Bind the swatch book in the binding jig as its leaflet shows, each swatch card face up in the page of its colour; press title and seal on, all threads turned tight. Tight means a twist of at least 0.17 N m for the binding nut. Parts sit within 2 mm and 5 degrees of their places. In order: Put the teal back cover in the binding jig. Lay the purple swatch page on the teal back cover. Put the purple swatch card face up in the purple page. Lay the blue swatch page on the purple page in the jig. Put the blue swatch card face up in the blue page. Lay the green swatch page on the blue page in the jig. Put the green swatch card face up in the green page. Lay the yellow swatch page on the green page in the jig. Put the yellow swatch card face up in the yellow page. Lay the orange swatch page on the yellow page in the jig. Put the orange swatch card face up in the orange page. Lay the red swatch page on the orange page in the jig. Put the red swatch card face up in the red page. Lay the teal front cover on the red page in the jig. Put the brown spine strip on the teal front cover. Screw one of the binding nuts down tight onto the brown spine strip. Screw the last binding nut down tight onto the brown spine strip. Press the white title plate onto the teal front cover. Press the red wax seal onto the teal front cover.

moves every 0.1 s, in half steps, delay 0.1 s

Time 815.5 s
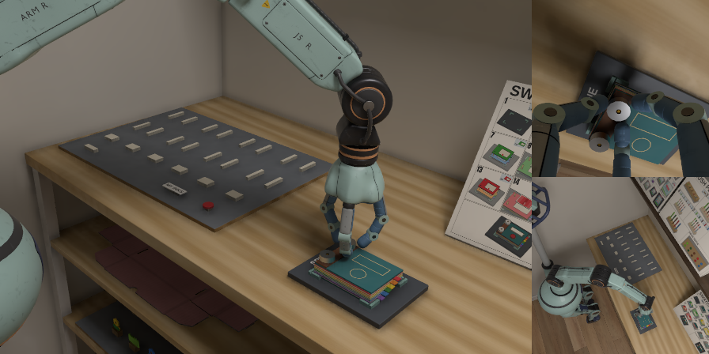C526 R537632457499600500565501424030t500477646i521510646m482513645e468518456

R497480503i503503501m495501501
R487472511500496500500i503503501
R466474526500484500500t500498500
R447484544500470500500m498500500
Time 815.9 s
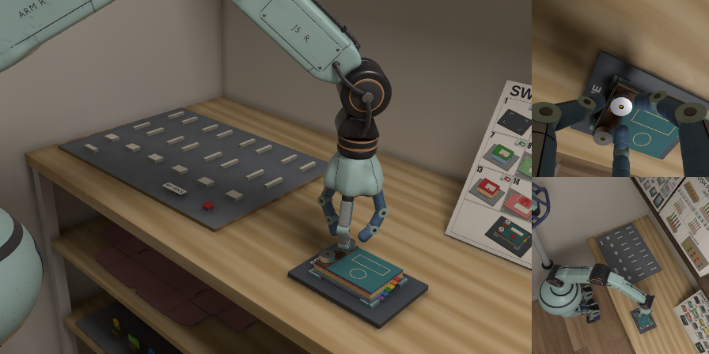C526 R536628458499600500566501425037t500473646i523513646m478514646e466515457

R433492556500454500500
R423498562500438500500
R421502563499424502500
R421502563499414502500
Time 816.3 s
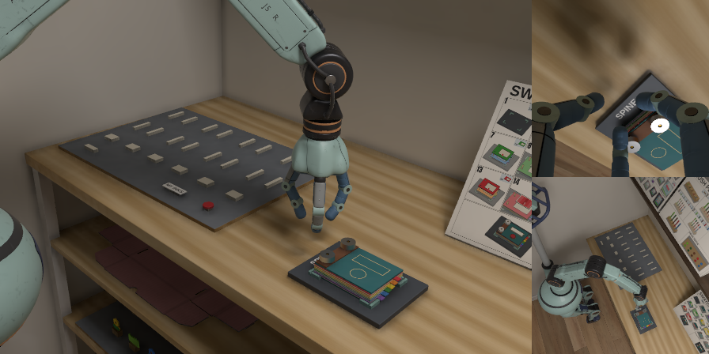C526 R522626469500600500587500451039t500472646i524513647m476514646e458505463

R420504565499412502500
R421504563500412500500
R421506563500410500500
R421506563499410502500
